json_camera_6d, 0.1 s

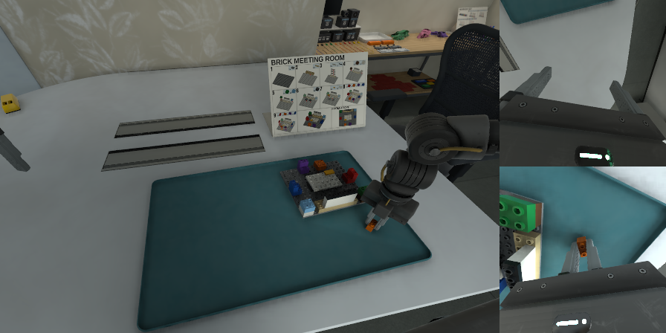R 345 155 634, 0 72 70, 71 49 -50, 15. L -410 38 352, 0 71 70, -19 69 -70, 110. Base. Camera 581, 0 -71 -70
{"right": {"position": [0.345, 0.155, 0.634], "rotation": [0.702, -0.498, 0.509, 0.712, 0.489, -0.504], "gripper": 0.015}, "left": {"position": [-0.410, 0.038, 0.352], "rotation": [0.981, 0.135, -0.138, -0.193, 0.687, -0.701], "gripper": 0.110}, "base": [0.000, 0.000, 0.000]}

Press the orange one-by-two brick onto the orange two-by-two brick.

{"right": {"position": [0.345, 0.155, 0.634], "rotation": [0.702, -0.498, 0.509, 0.712, 0.489, -0.504], "gripper": 0.000}, "left": {"position": [-0.410, 0.038, 0.352], "rotation": [0.981, 0.135, -0.139, -0.193, 0.687, -0.701], "gripper": 0.110}, "base": [0.000, 0.000, 0.000]}
